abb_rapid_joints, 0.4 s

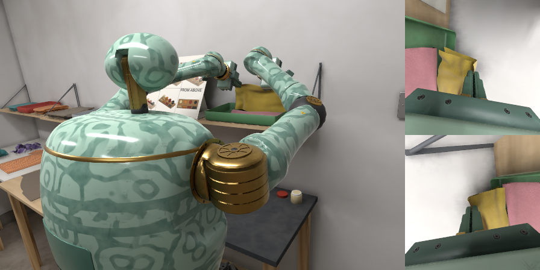R joints 101 8 -63 68 63 -97 -9, 703 -57 481, 88 -1 -47, -47 1 -88, 2. L joints 119 24 -95 77 79 -76 -7, 702 132 480, 88 0 -47, 47 -1 88, 2. Torso joints 364. Base. Camera -308 -470 613, 74 61 -28, 61 -79 -9
T_ROB_R: MoveAbsJ [101.1,8.3,-62.6,68.4,62.8,-97.2,-9.3], vmax, fine, tool0;
T_ROB_R: g_MoveTo 2.2;
T_ROB_L: MoveAbsJ [119.3,24.3,-94.7,77.1,78.9,-75.6,-7.3], vmax, fine, tool0;
T_ROB_L: g_MoveTo 2.2;
Set_torso [364.2];
Set_base [0.0,0.0,0.0];

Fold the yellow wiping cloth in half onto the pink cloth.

T_ROB_R: MoveAbsJ [99.5,9.8,-62.0,73.7,67.4,-103.6,-4.9], vmax, fine, tool0;
T_ROB_R: g_MoveTo 0.0;
T_ROB_L: MoveAbsJ [120.7,26.0,-96.4,82.0,83.2,-78.9,-3.8], vmax, fine, tool0;
T_ROB_L: g_MoveTo 0.0;
Set_base [0.0,-0.2,0.0];
